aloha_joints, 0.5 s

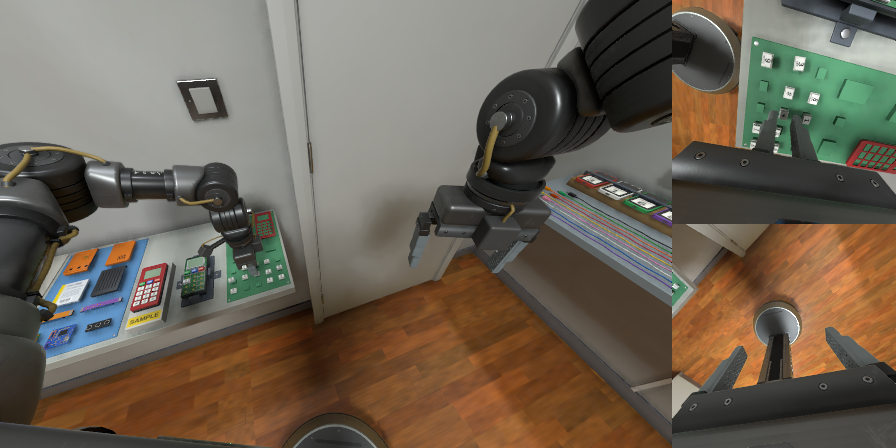R joints 136 27 -97 134 -70 39 -159, 354 -158 320, 0 0 -100, 0 -100 0, 110. L joints 97 37 -112 105 -71 1 91, 506 279 44, 0 0 -100, 91 41 0, 19. Torso joints 824. Camera 133 6 595, 72 5 -69, 7 -100 0
[1.686, 0.652, -1.959, 1.826, -1.241, 0.009, 1.581, 0.18, 2.376, 0.476, -1.691, 2.330, -1.222, 0.684, -2.776, 1.00, 0.824]

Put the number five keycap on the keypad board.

[1.646, 0.556, -1.940, 1.765, -1.234, -0.001, 1.620, 0.18, 2.376, 0.476, -1.691, 2.330, -1.222, 0.685, -2.777, 1.00, 0.824]
